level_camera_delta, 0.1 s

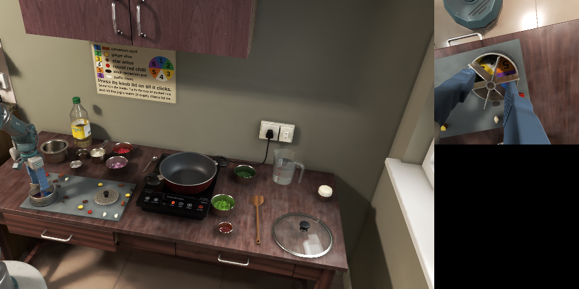R -724 1056 1274, 1 100 0, -79 1 61, 54. Base. Camera 1142, 3 54 84, 100 -5 0

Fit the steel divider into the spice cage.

R500506500500500500489 B500500500
